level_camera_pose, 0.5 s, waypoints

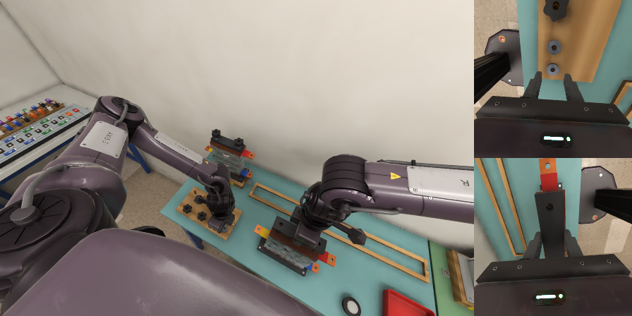R 181 535 157, 1 100 0, -48 0 -88, 40. L -54 712 247, 0 100 0, 48 0 88, 41. Base. Camera 779, 0 77 64, 100 0 0
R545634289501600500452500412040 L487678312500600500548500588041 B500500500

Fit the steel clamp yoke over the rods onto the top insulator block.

R545636289500600500452500413030 B501500500
